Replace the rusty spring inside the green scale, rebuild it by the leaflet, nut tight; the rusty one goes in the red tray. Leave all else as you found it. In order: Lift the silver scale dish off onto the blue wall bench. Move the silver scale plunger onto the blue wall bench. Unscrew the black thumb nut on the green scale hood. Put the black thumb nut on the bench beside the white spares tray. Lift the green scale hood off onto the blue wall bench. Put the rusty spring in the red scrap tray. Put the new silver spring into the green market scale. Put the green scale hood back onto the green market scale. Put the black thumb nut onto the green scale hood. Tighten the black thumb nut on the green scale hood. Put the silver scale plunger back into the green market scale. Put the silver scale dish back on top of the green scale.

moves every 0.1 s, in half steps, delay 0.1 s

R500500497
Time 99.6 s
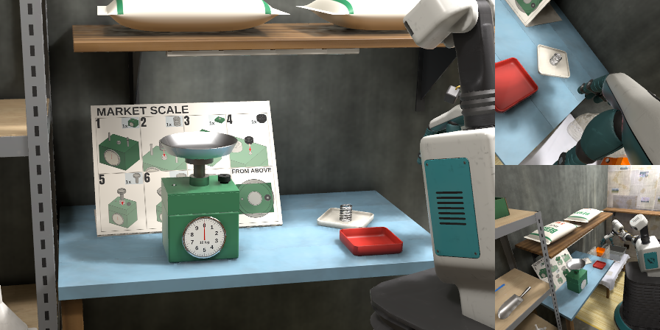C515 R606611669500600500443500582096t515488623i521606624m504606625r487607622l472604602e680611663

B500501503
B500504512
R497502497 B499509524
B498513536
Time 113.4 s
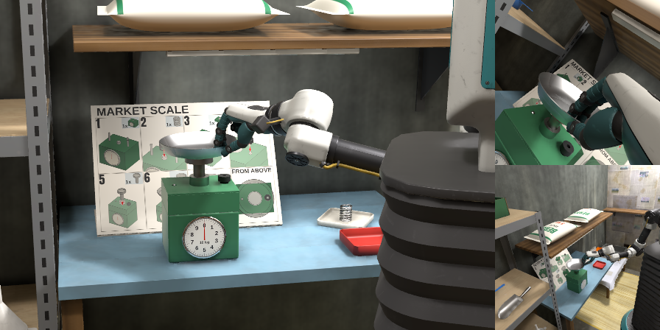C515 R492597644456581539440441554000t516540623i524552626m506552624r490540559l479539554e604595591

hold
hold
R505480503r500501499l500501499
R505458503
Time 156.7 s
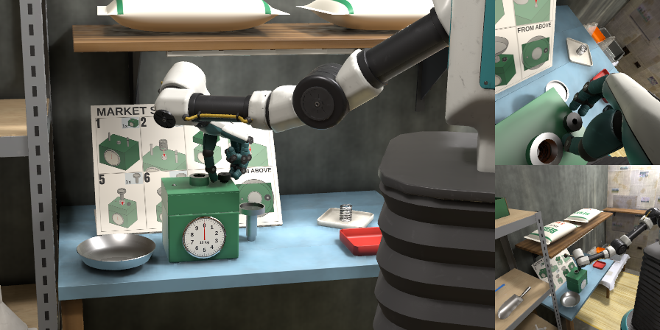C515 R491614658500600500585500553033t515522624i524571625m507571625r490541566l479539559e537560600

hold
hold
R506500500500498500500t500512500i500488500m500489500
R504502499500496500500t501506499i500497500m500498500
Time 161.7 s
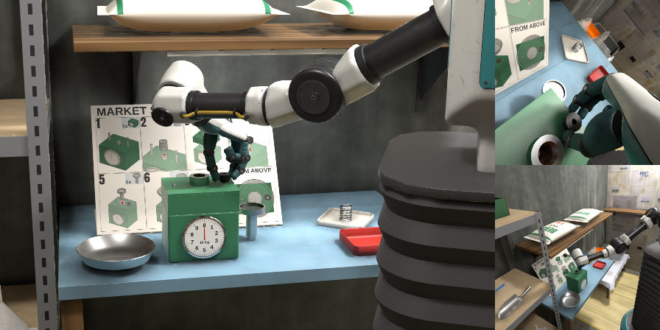C515 R491614658500600500585500553021t515528625i524566626m506564626r490541566l478539560e538561600

R506502500500492500500t501511497i499494498m500494497r500500499l500500499
R504502502500482500500t502521494i499491497m499489496r500500497l501500497
R503502500498464501500t502522493
R504502502498440501500t502521494r500500497l501501497
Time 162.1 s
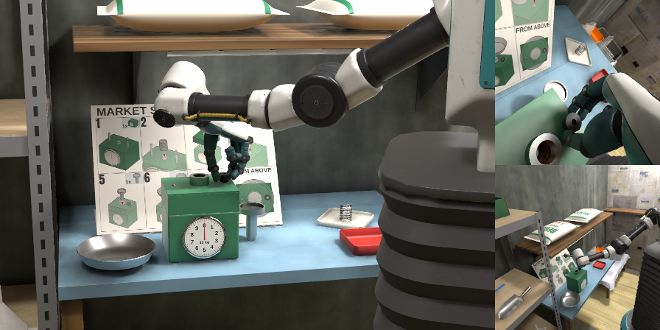C515 R491614658500600500579500561019t515529625i524564626m506562625r490541564l479539558e542566599

R505502503500424500500t502522493i498489497m500490496r500500497l501501497
R504502505501410502500t502524492i498487496m500488495
R504502505498394501500t503526490i498486495r500500497l500500498
R504502505498384501500t503524492i498488496l500500498
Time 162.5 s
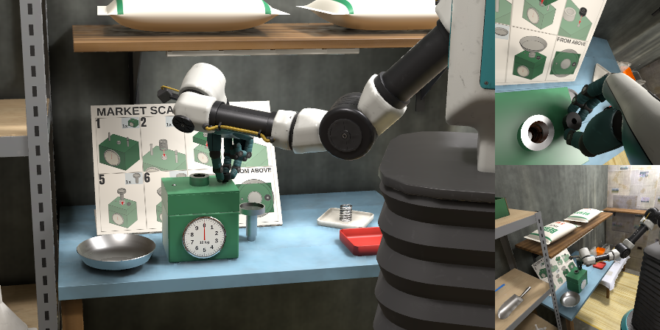C515 R492614658500600500532500595018t515530624i524564626m506562625r490541561l479540554e558581597

R504502505500378500500t503522493m500490496r500501497l500500498
R501502504501378502500t503524491m500489495l500501498
R501502504500382503500t503527490i498487496r499501498
R501502504498384501500r499501498
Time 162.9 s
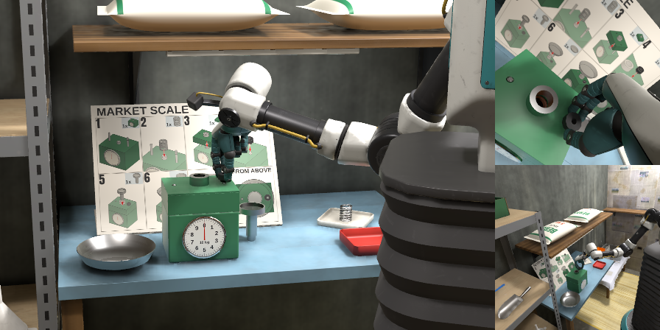C515 R492614659500600500448500585018t515530625i524564625m506562625r491541558l479540552e579586607

R500502503498390501500m500489495l500501499
R500502503498402501500r500501499
R501502502498440501500
hold
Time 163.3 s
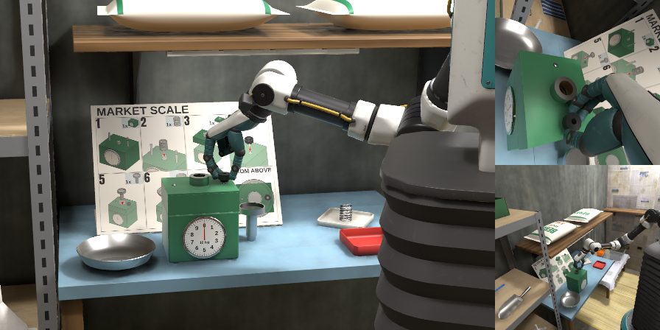C515 R492614659500600500404500528018t515530625i524564626m506561625r490542556l478542551e587579620

R501502502498498501500
hold
Rt502519494i499491497m500492497
Rt500506498i500497499m500498499
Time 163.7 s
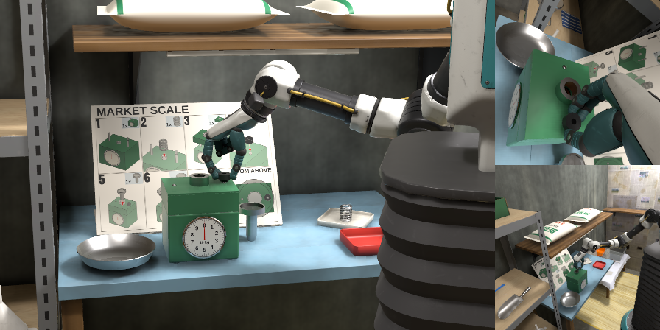C515 R491614659500600500403500524018t515529625i524564625m506562625r490542556l478542551e588579620

R501502502500506500500t500499500i500501500m500501500
R503502500500518500500t500497500i500504500m500503500
R504502502500534500500t500496500i500506500m500506500
R505504503499566498500t501495500i500506500m500509500r500498503l500499501
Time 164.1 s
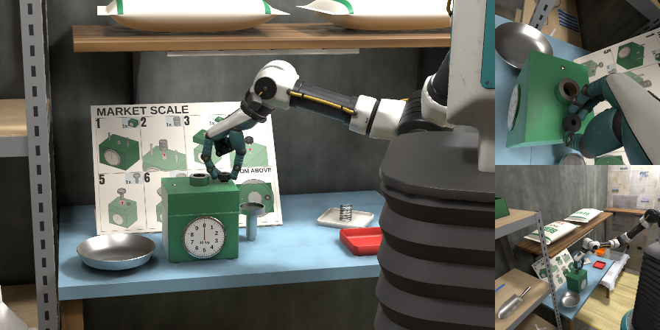C515 R491614659500600500405500531024t514526625i524566625m506564625r490542556l478542551e587580618

R507504502499596498500t501496499m500506500r500498506l501498505
R506504500500614500500t500499500r500498505l500498504
R506502500500624500500
R503502500502624499500t500501500r500500502l501498503
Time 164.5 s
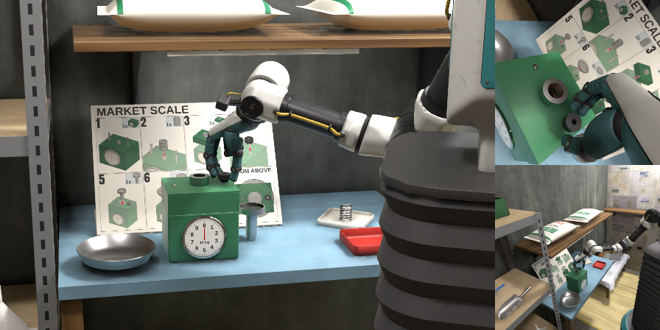C515 R492614659499600499447501585034t515522624i524571625m506571625r490540561l478540555e575586604

R503502500502624499500r500500502l501499503
R502502499502620499500r500500502
R504500499500616497500r500500502
R504498499500600497500r500500502l500500501
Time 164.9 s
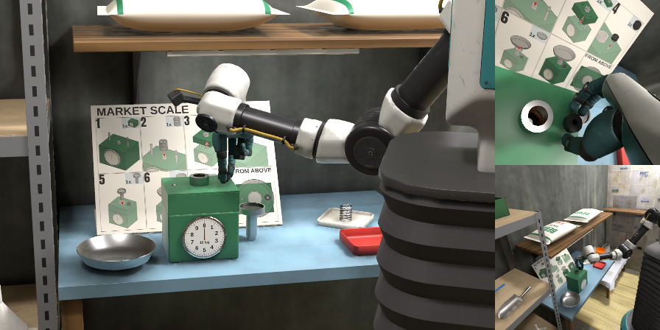C515 R491614659498600499530501595033t515523624i524571625m506571625r490540564l479538558e554578597

R504498499502584496500r500500502l500500501
R504500499500570497500
R504500499500562500500l500501501
R506500500500540500500
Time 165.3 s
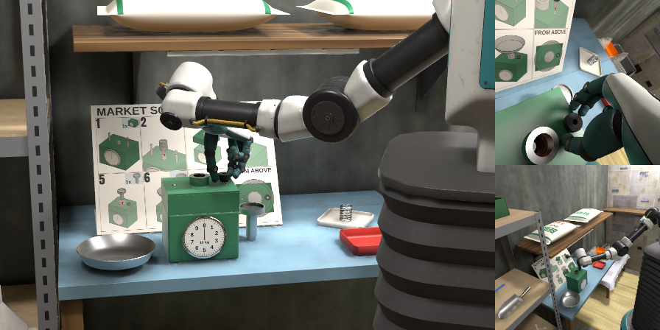C515 R491614658499600500578501562033t515523624i524571625m506571625r490540566l479538559e539563600

hold
hold
R504500499500500500500
hold
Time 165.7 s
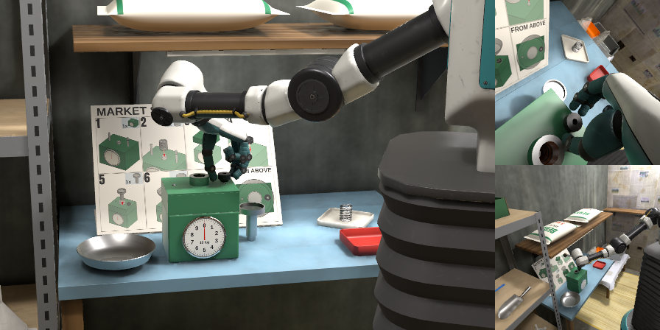C515 R491614658500600500585500552033t515523624i524571625m506571625r490540566l479539559e537560600

hold
R506502500500498500500t500506500i500494500m500494500
R506502500500496500500t500503500i500497500m500499500
Rt501510498i499495499m500495499r500500499l500500499
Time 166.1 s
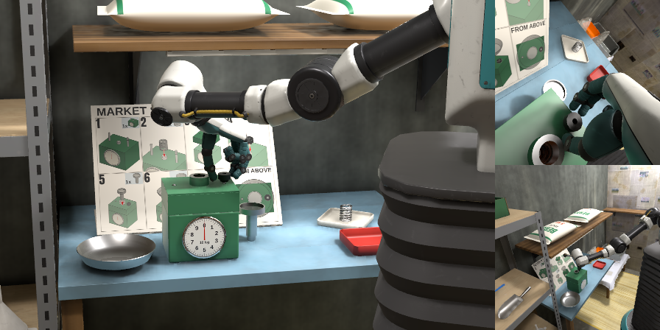C515 R491614658500600500585500553028t515525624i524568626m506568625r490540566l479539559e538560600

R506500500498496501500t500504500i500494500m500495500r500500501l501500500
R506500500498488501500i500495500m500496500
R506502500500476500500t499498500i500501500m500501500r500500501l500500501
R504502502500452500500t501510497i499497498m500497498r500500498l500500499
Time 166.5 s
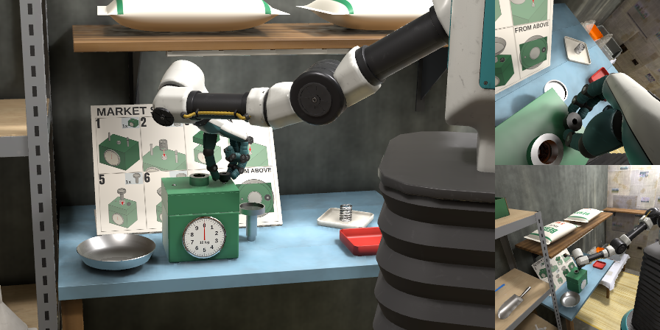C515 R491614658500600500581500558022t515528625i524564626m506565625r490540566l479539559e540564599

R504502502500430500500t501519494i498492497m500493497r500500497l500500497
R506502500500418500500t502524492i498488497m500489496r500500497
R505502503498402501500r500500497l501500497
R505502503498388501500t502523492i499487496m499489496r500500497
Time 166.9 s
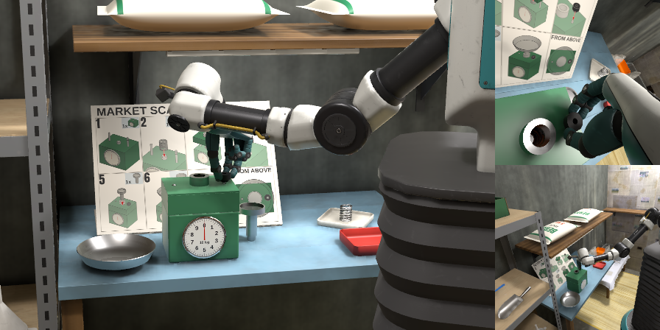C515 R491614658500600500542500591019t516531624i523565625m506564625r490540563l479539557e555579597

R505502506501378502500r500500497l501501498
R504502505501378502500i498488496r500500497l500500498
R504502505500380500500t501524491r500500497l500500498
R502502506498384501500
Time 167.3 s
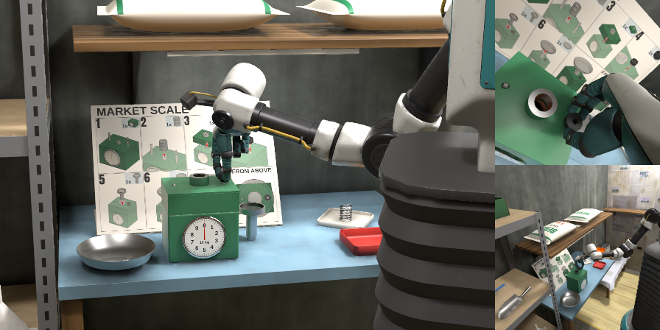C515 R492614658500600500457500590018t516530624i524564625m505563624r490540560l479540554e576586605

R502502506498386501500r500501498l500501498
R502502506498392501500
R502502506498420501500
R501502504497462503500r499501499l500501499
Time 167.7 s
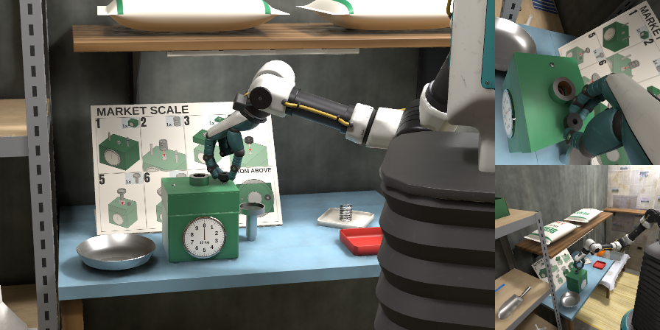C515 R492614659501600501406501533018t516530624i523564625m505563624r491540558l479540552e587580619

hold
hold
Rt501523492i499489497m500491497r500501499
R501502504498504501500t500511497i499495499m500496499
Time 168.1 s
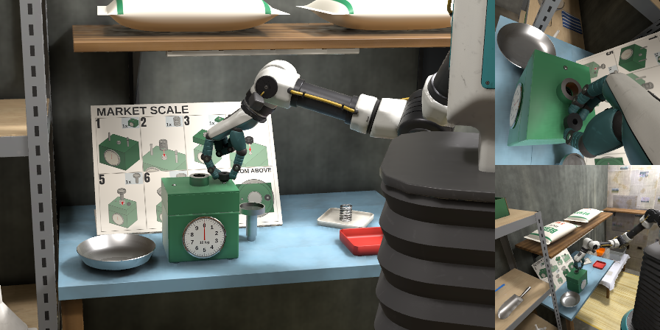C515 R492614658500600500403500524018t516530624i523564625m505563625r490541557l478541551e588579620

R501502504500506500500t500499500i500501500m500501500r500499500
R501502504500516500500t500498500i500503500m500502500r500499501
R502502506498530501500t500496500i500505500m500504500
R505504503497562500500t500496500i500505500m500505500r500500502l500499502
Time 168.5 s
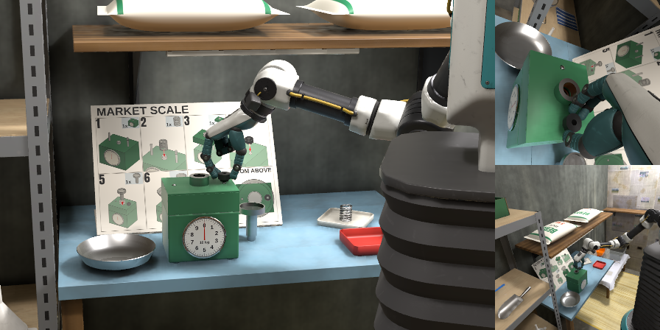C515 R491613659499600500406500535025t516526624i524567625m505565625r490541557l478541551e587580618

R504504502499594498500t500496500m501505500r500498503l500499503
R503504500500614500500r500499506l501497504
R504502499502620499500t499499500i500501500r500500504l501499505
R504502499502624499500r500500503
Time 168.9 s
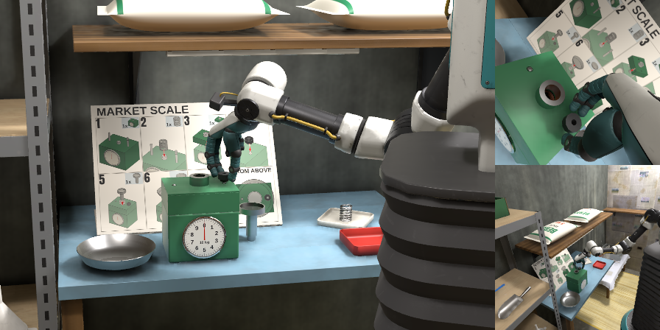C515 R492614659499600499454501589033t515522624i524570625m506570625r490539562l479539556e575586604

R503502500502624499500r500500502l500500503
R502502499502620499500r500500502
R502502499502616499500l500500502
R502500499502602499500r500501502
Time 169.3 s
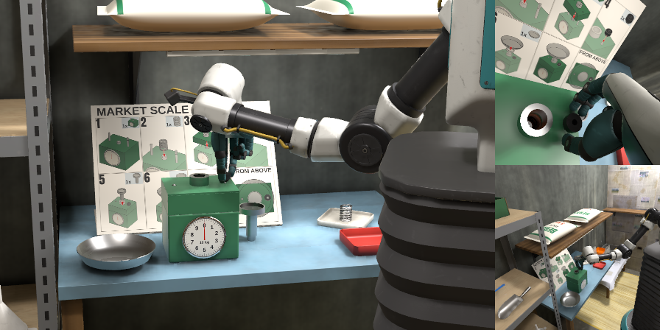C515 R491614659499600500539501592033t515523624i524570625m506570625r490540565l479539559e554578597

R504500499499582498500
R504500499499572498500
R504502499499564498500
R504500499500542500500
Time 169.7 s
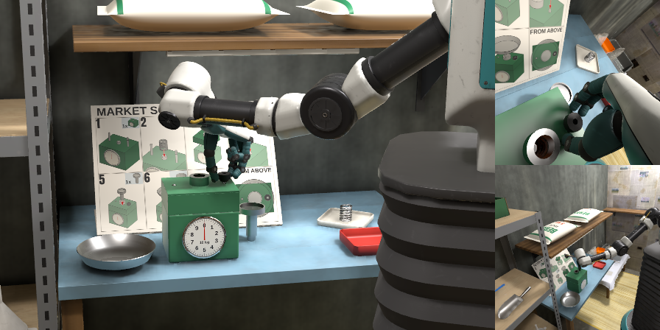C515 R491614658500600500581500558033t515523624i524570625m506570625r490540566l479539560e539563600

hold
hold
hold
Rt500511500i500490500m500490500
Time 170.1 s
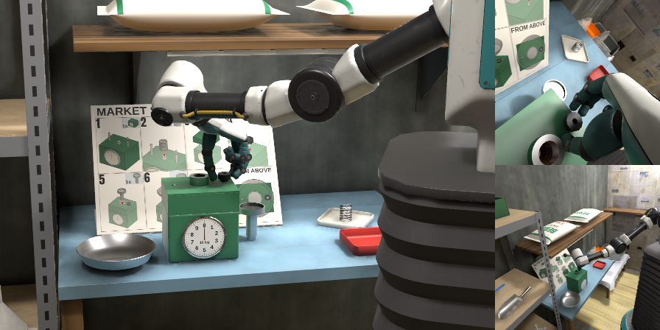C515 R491614658500600500585500552033t515523624i524570625m506570625r490540566l479539560e538560600

R506502500500496500500t500505499i500499500m500499500
Rt501513497i499494499m500495499r500500498l500500498
Rt500502500i500498500m500499500r499500500l501500500
R506500500500488500500t501511498i500493499m500494499r500500499l500500499
